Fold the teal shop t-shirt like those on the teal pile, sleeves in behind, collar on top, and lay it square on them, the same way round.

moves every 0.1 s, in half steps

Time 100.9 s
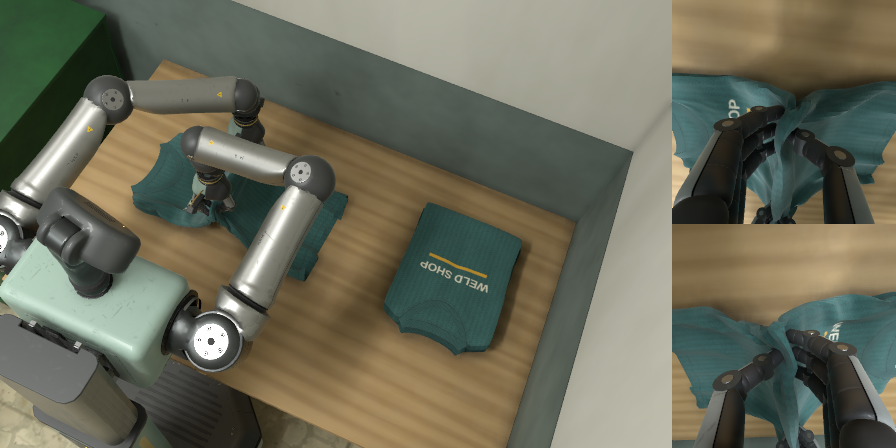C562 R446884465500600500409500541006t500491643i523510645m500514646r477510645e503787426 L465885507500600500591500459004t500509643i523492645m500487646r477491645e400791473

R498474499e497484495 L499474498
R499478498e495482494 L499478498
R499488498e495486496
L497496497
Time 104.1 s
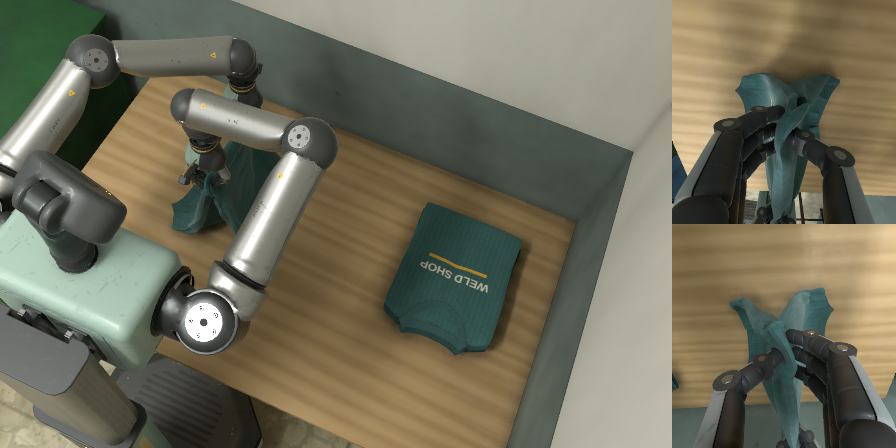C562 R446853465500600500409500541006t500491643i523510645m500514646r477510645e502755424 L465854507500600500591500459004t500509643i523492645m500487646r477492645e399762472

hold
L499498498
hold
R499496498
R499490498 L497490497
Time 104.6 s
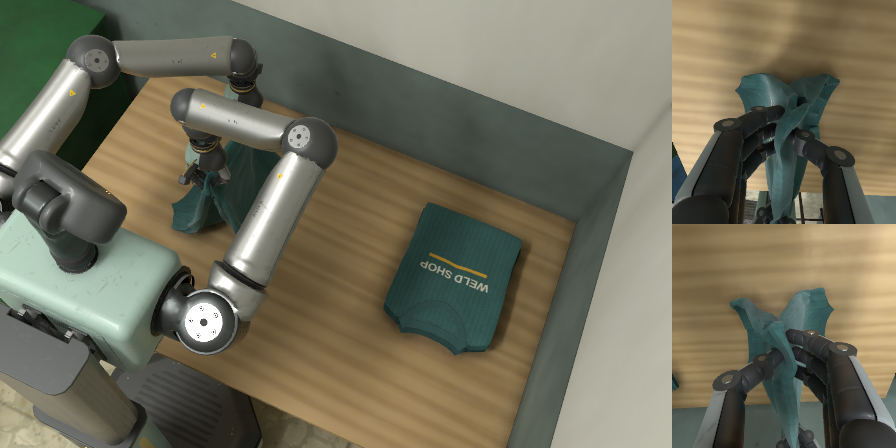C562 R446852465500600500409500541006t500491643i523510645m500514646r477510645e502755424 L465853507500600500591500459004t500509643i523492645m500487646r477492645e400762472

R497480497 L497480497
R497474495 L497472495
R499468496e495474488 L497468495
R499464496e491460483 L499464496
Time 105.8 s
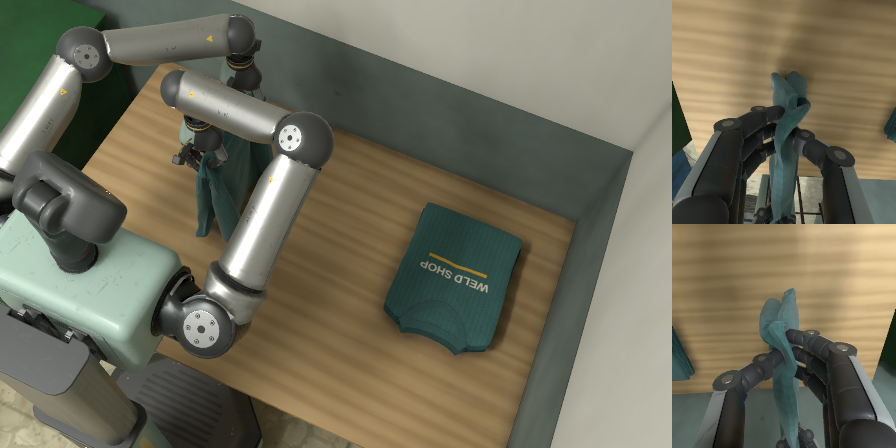C562 R446830463500600500409500540006t500491643i523510645m500514646r477510645e500738414 L465830505500600500591500459004t500509643i523492645m500487646r477492645e399750466

R497466495e493480488 L497466495
R497472495e497488491 L497472495
R499476498e498492493 L497476497
R499486498e499496498 L497486497
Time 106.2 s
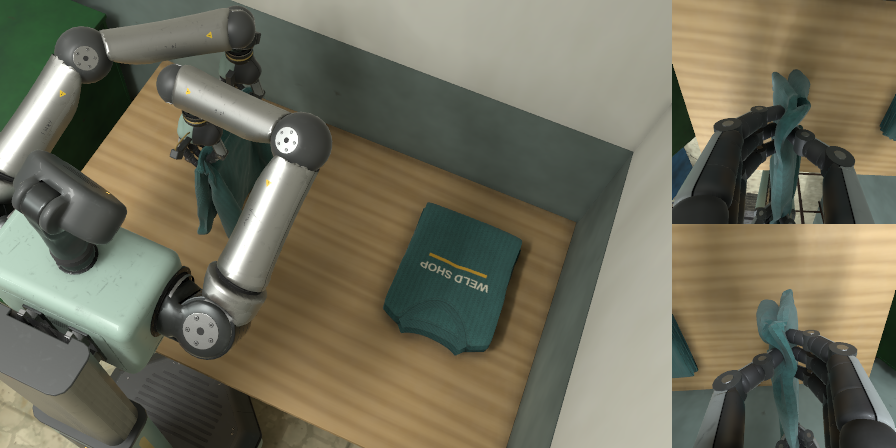C562 R446824463500600500409500540006t500491643i523510645m500514646r477510645e499735411 L465825505500600500591500459004t500509643i523492645m500487646r477492645e400747464

R499494498e500498500
hold
hold
hold
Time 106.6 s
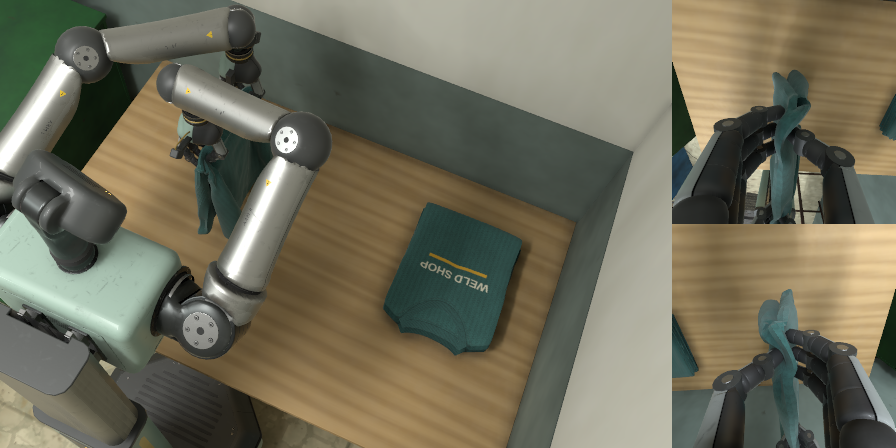C562 R446824463500600500409500540006t500491643i523510645m500514646r477510645e499734411 L465825505500600500591500459004t500509643i523492645m500487646r477492645e400747463

hold
hold
L495498494
hold
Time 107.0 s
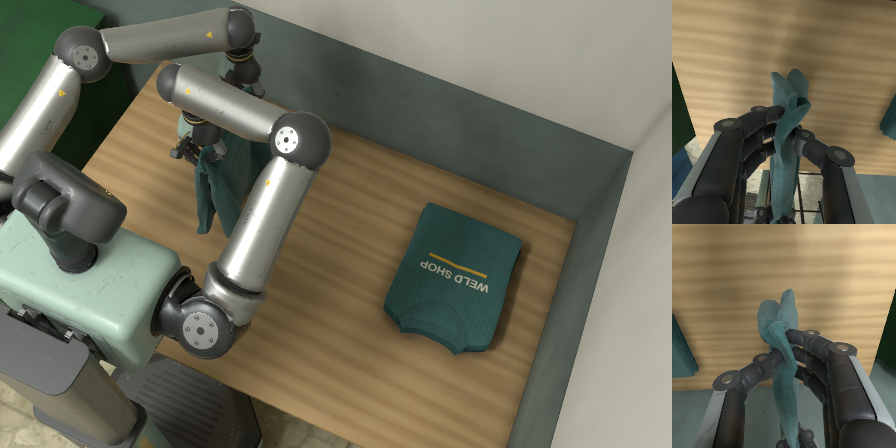C562 R446824463500600500409500540006t500491643i523510645m500514646r477510645e498734411 L465825504500600500591500459004t500509643i523492645m500487646r477492645e400747463

L497498497
hold
hold
hold
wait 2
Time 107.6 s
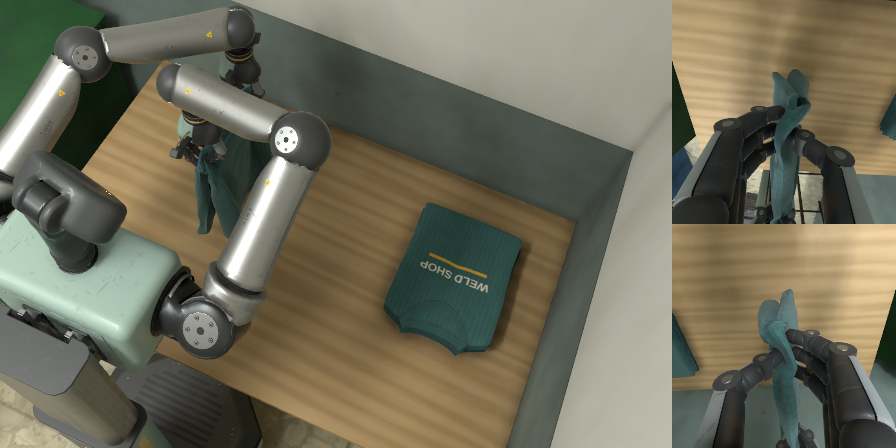C562 R446824463500600500409500540006t500491643i523510645m500514646r477510645e498734411 L465825505500600500591500459004t500509643i523492645m500487646r477492645e400747463

hold
hold
R504496495500498500500 L497498497500496500500
R509496490500496500500 L495496496500490500500
R512496487500494500500 L495494494500488500500e497498497
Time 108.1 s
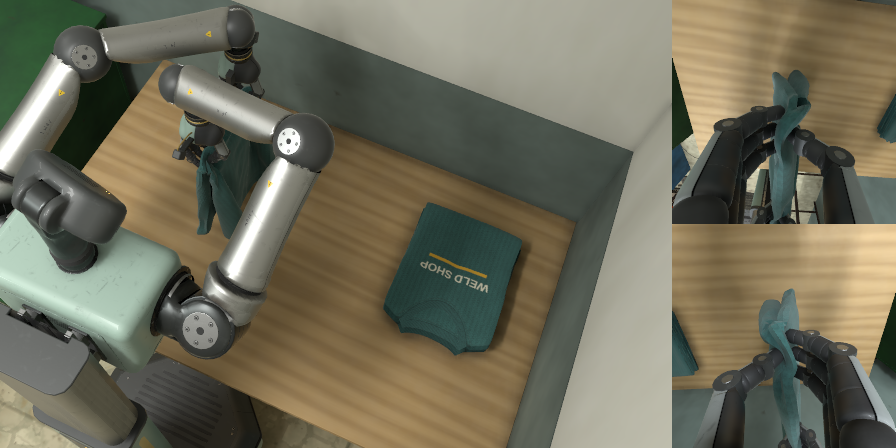C562 R448824462500600499408500539006t500491643i523510645m500514646r477510645e500734410 L464824504500600500593500464004t500509643i523492645m500487646r477492645e400747464

R512494487500492500500 L496494493500488500500
R512494487500492500500 L496494493500486500500e500494494
R514494488500492500500 L496496493500486500500
R515494486500492500500 L496494493500484500500
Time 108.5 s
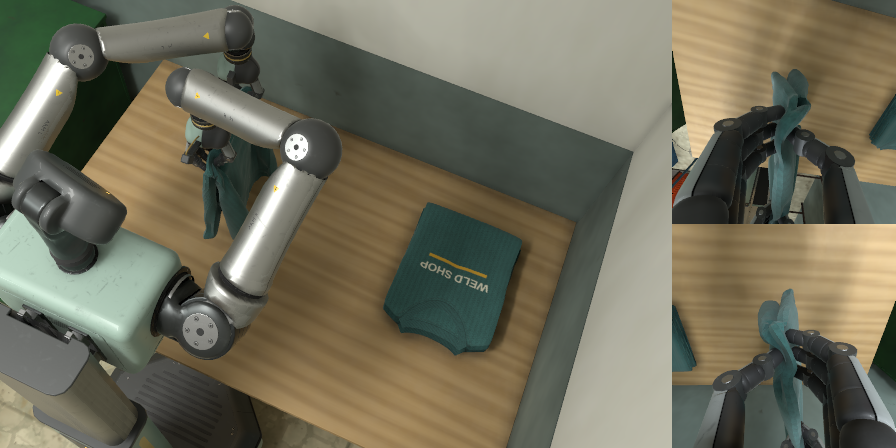C562 R451823460500600500405500533006t500491643i523510645m500514646r477510645e503733408 L464824503500600500596500473004t500509643i523492645m500487646r477492645e399745463

R515494486500490500500 L496494493501482498500
R517494486500490500500 L494494492500482500500e499496498
R517494484500490500500 L495494490500482500500e500492494
R520492483501490498500 L495492488500480500500e501496496
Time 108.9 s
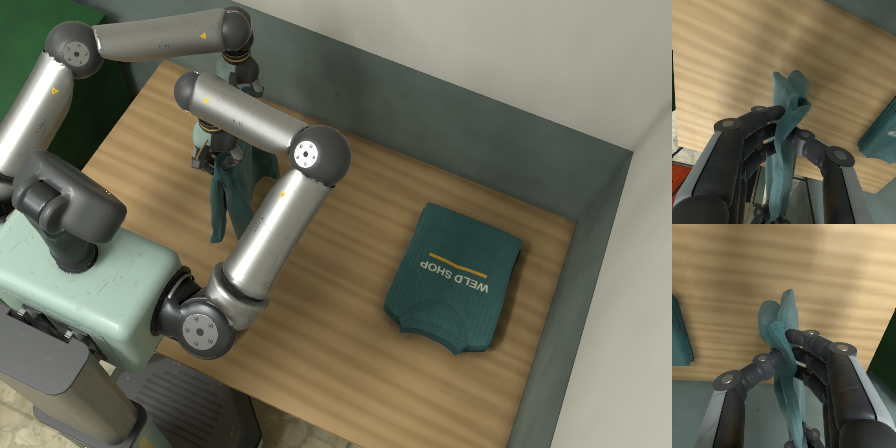C562 R456822457500600500403500525006t500491643i523510645m500514646r477510645e506733404 L464823502500600500599500487004t500509643i523492645m500487646r477492645e398743462

R522492484501488498500 L495492488500480500500
R521492485500488500500 L495492488500480500500
R521492485500488500500 L495494488500478500500
R524492484498486499500 L493494488500476500500e497492497
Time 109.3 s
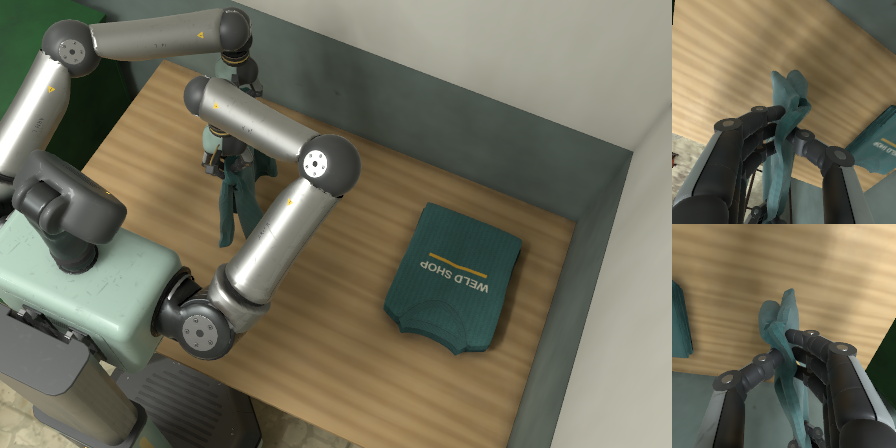C562 R460821454500600500402500518006t500491643i523510645m500514646r477510645e510732399 L463821500500600500600500501004t500508643i523492645m500487646r477492645e396743463

R524494482498486499500 L494492486500476500500e495490494
R524492482500486500500 L493490483500476500500
R526492483500486500500 L493492483500474500500
R527494485500486500500e513496477 L494494484500474500500e497492497
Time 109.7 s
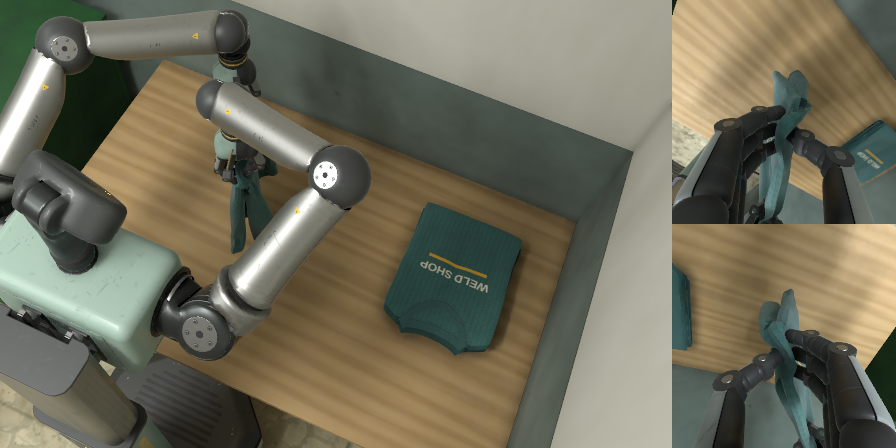C562 R467819451500600500400500505006t500491643i523510645m500514646r477510645e514732394 L463820496500600500597500523004t500508643i523492645m500487646r477492645e394741463

R527494485500484500500 L495496482500474500500e497490495
R527492485501484498500 L494494479500474500500e495492494
R527492485501484498500 L494492479500472500500e495492494
R527494485500484500500 L492492479500472500500e494494498
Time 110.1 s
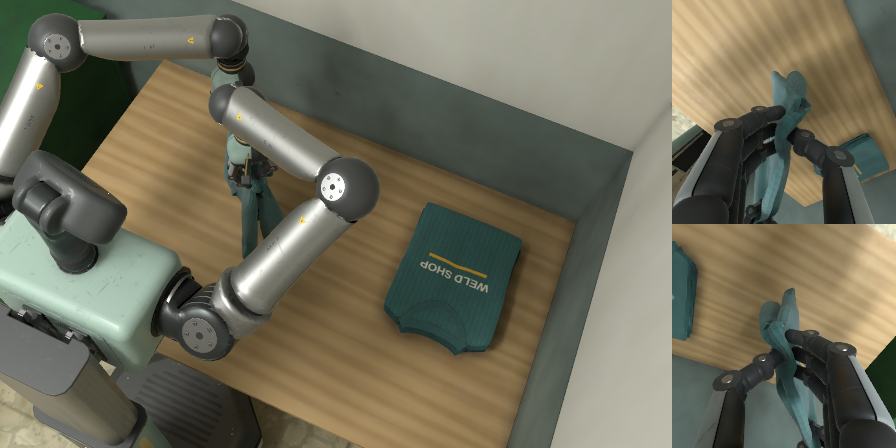C562 R474818448500600500400500493005t500491643i523510645m500514646r477510645e517731388 L462819492500600500591500542004t500508643i523493645m500487646r477492645e392738461

R529494486500482500500 L492494477500472500500
R531496486498482499500 L494496477500472500500e496496501
R529496488499484498500 L495496475500472500500e497492495
R529494488501484498500 L495496474500472500500e497494497
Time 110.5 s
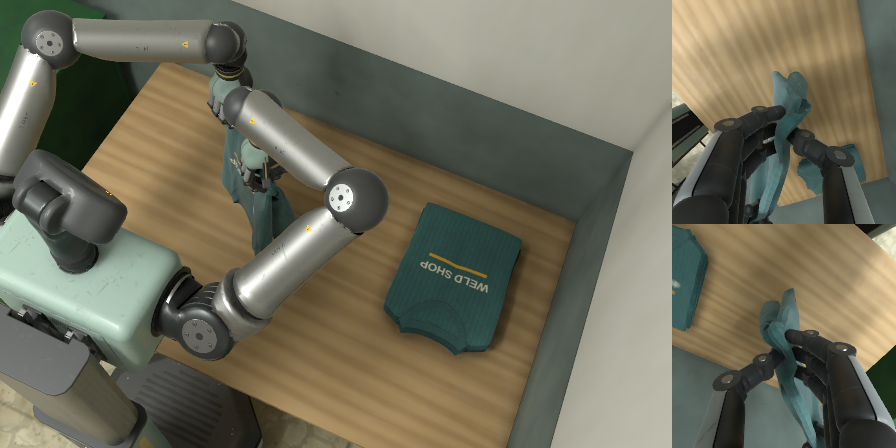C562 R481818446500600500402500480005t500491643i523510645m500514646r477510645e520731384 L462818488500600500580500560004t500508643i523493645m500487646r477492645e390736461

R529494488500482500500 L494494473500472500500
R528494490500482500500 L494494473500472500500e496496499
R528496490500482500500 L496496472500472500500e498494493
R528496490501482498500 L496496472500472500500e499496496
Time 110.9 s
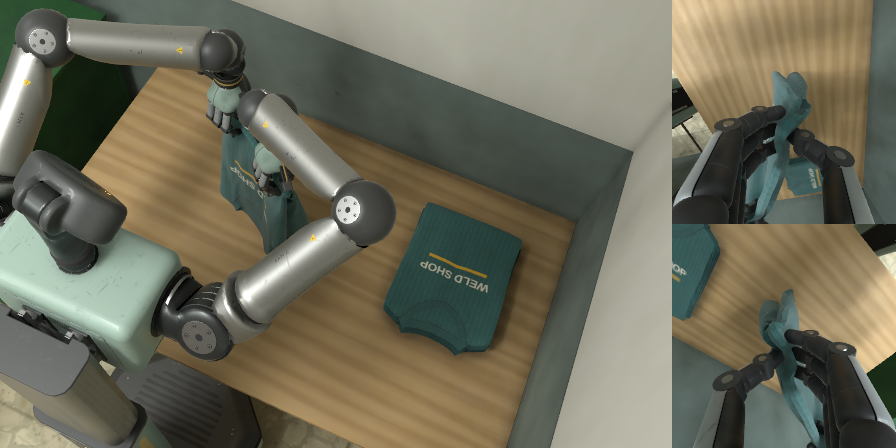C562 R488817444500600500406500466005t500491642i523509645m500514646r477510645e523732379 L461818482500600500565500576003t500508643i523493645m500487646r477492645e388734461

R528496492501482498500 L497496470500472500500
R527496494500482500500 L497496470500472500500e501496498
R527496494500482500500 L497498470500472500500e500490492
R526496491501482498500 L498496470500472500500e502494494
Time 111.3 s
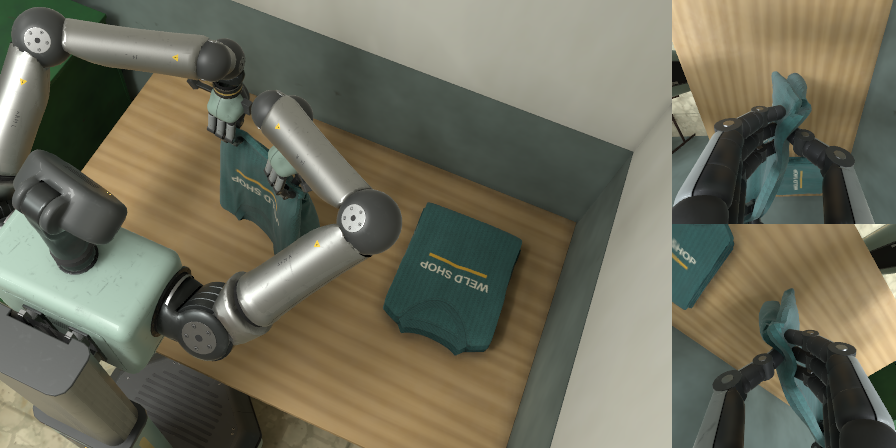C562 R495817443500600500411500454005t500491642i523509645m500514646r477510645e525733375 L462817475500600501547500588003t500508643i523493645m500487646r477492645e387733460

R523496492501480498500 L497496468500472500500e502502499
R523496492498482499500 L497496468498474499500e502504501
R523494494498482499500i500496499 L499496468498474499500e504498495
R522494496500482500500 L501496469500474500500e505492489
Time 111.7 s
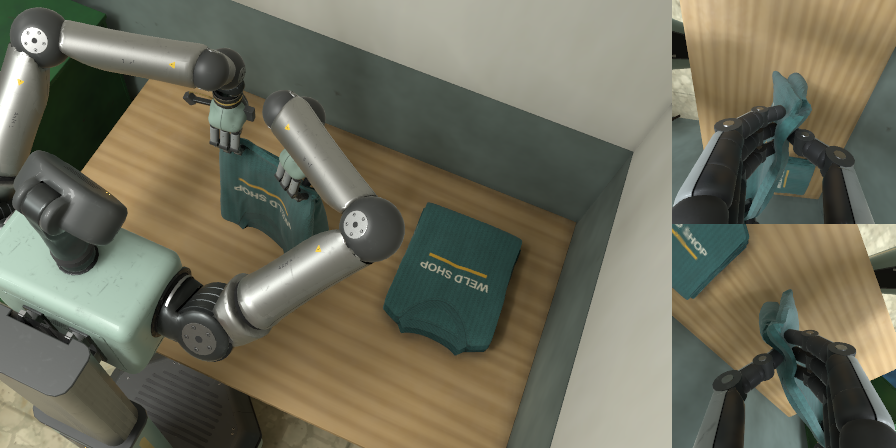C562 R500816442500600499419500441005t500491642i523509645m500514646r477510645e526733373 L463817469500600500529500596003t500508643i523493645m500487646r477491645e387732459

R522496496500484500500 L502498467500474500500r500505498e507494492
R521498494501484498500 L502496467500474500500e507500498
R518498495501484498500 L502496467500476500500
R518496497500484500500 L500498471500476500500
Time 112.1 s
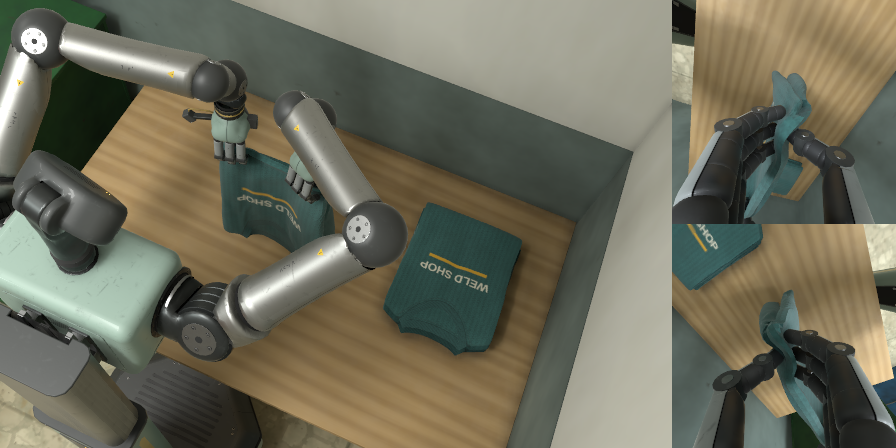C562 R505816441500600500427500432005t500491642i523509645m500514646r477511645e527734371 L464816462500600500510500600003t500508643i523493645m500487646r477491645e388732458

R517496499500484500500 L500498471500476500500e509498490
R516496496501484498500 L501498469500478500500e509490484
R514496496501484498500 L503496470500480500500t500490495e510494488
R514496496500486500500 L503496470500480500500e512502495
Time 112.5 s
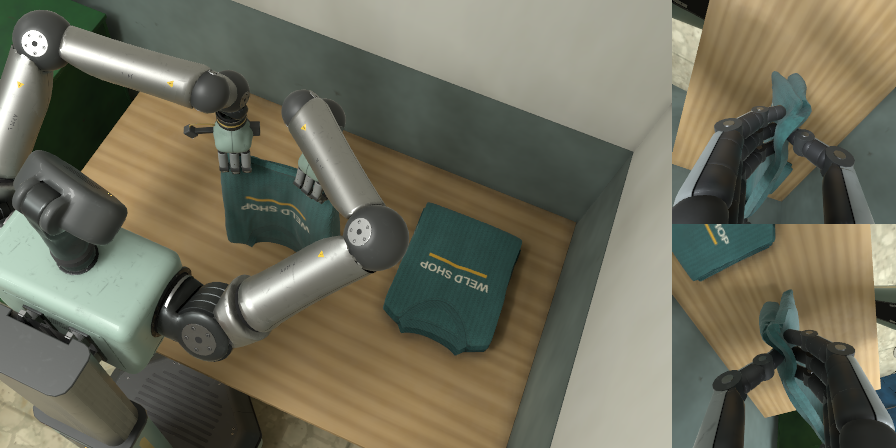C562 R509816441500600500436500423005t500491642i523509645m500514646r477511645e527734369 L465816455500600500493500600003t500508643i523493645m500487646r477491645e389730456

R513498498500486500500 L504498472500480500500e513506498
R513498500500486500500 L504498474500480500500e511506497
R511498499500488500500 L504498474500480500500e512504495
R509496497501488498500 L501498475500482500500e511500493
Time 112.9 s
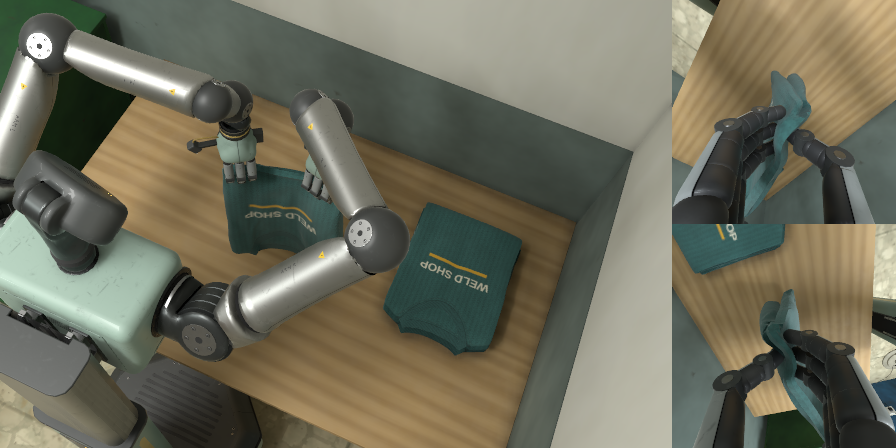C562 R512816441500600500443499418005t500491642i523508645m500514646r477511645e528734368 L467816450500600500480500598003t500508642i523493645m500487646r477491645e392731455

R509496497501488498500 L503496476500484500500e509496490
R507496498500488500500t500510496 L503496476500484500500e510496486
R507496498500490500500 L503498476500486500500e510496486
R507498498500490500500m500491497 L502500480500486500500e509498490
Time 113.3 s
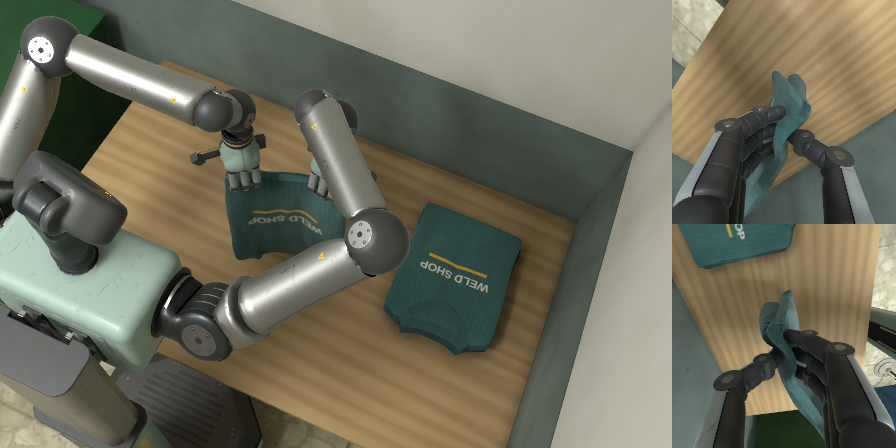C562 R515815441500600500451500413005t500492643i523508645m500514646r477511645e528734368 L469816445500600500467500594003t500508642i523493645m500487646r477491645e393730453

R506498500500490500500r500494498 L501498482498486499500
R504498499501492498500t500510495i500496499m500490497 L503498482498488499500
R504498499501492498500 L503498484500490500500
R503496497500492500500 L501498484500492500500
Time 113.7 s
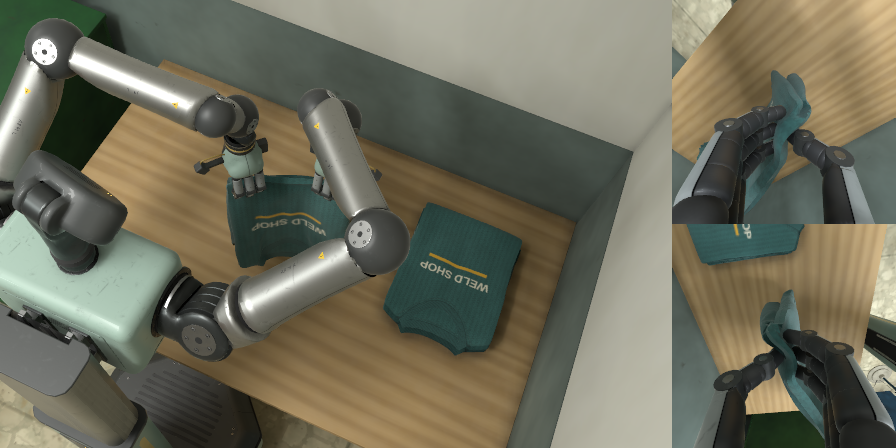C562 R517815441500600500458500409005t500492643i523508645m500514647r477511646e528734368 L470816441500600500459500591003t500508642i523493645m500487646r477491645e395730452

R503496497500494500500t500511495 L500498485500492500500
Ri500496498 L498500491
R498498499 L497500497500498500500
hold
hold
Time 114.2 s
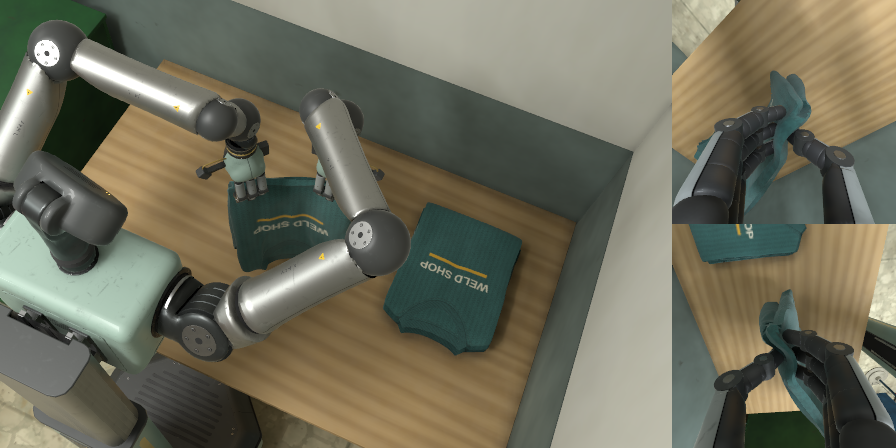C562 R517815441500600500459500409005t500492643i523508645m500515647r477511646e528734367 L471816440500600500456500590003t500508642i523493645m500487646r477490645e396731452

hold
hold
hold
hold
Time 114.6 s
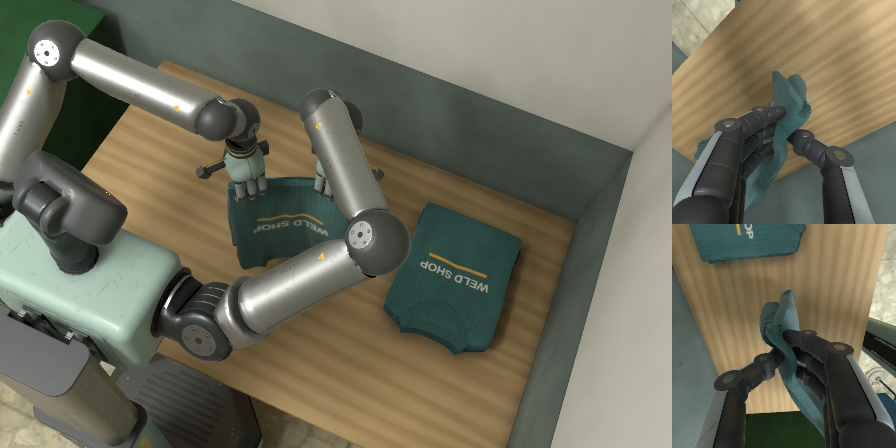C562 R517815441500600500459500409005t500492643i523508645m500515647r477511646e528734367 L471816440500600500456500590003t500508642i523493645m500487646r477490645e396731452

hold
hold
hold
hold
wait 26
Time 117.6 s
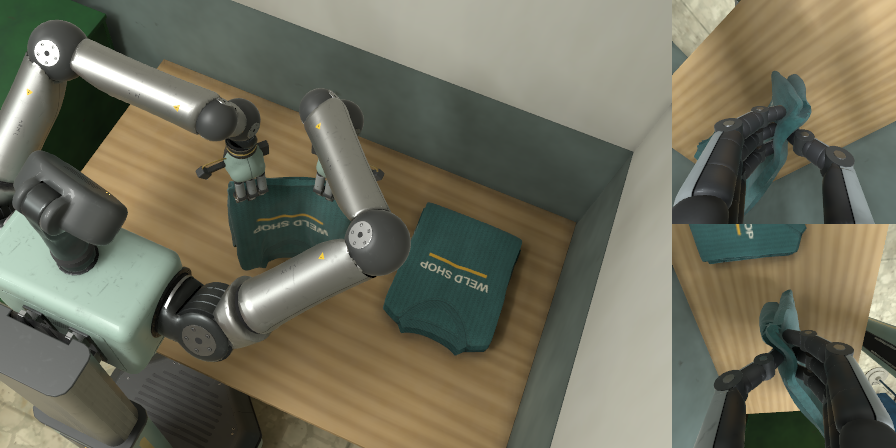C562 R517815441500600500459500409005t500492643i523508645m500515647r477511646e528734367 L471816440500600500456500590003t500508642i523493645m500487646r477490645e396731452

B503494493
B509481479
B515467465
B519458454
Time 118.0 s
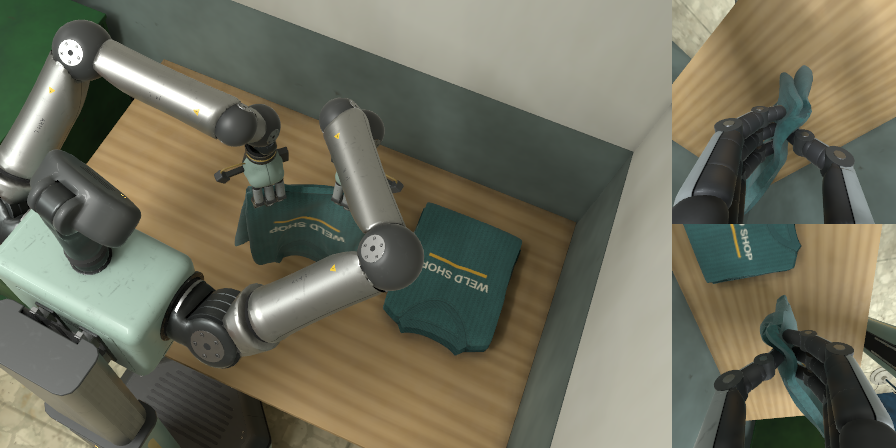C562 R531815432501600499453500412005t500492643i523508645m500515647r477511646e536734360 L485816435501600499463501593003t500508642i523493645m500487646r477490645e410731452

R519506493501500502500 L516502494 B521454449
B520456453
Lm500510497 B516465463
B509479477
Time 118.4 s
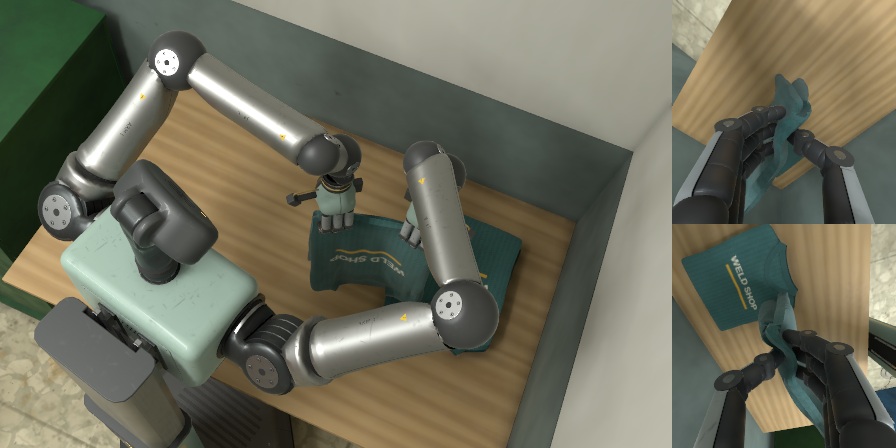C562 R561817415499600500442500418005t500492643i523507645m500515647r477511646e555734341 L516817423499600500475500597003t500508642i523493645m500487646r477490645e442731449

B503491488
B504490488
B510478476
Lr500506498 B516464463
